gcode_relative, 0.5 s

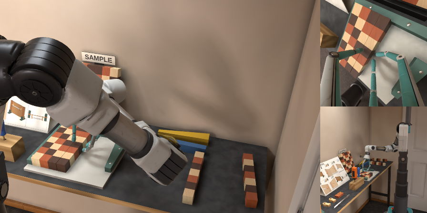R 466 -134 49, 10 43 -90, -22 -87 -44, 38, tips 0 -45 200, 13 8 200, -14 7 200. Base. Camera -566 -448 878, 85 2 -53, 4 -100 2

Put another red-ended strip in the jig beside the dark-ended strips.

G91 G1 X-12.3 Y-77.4 Z23.6 A-3.0 B0.7 C1.1 S37.5
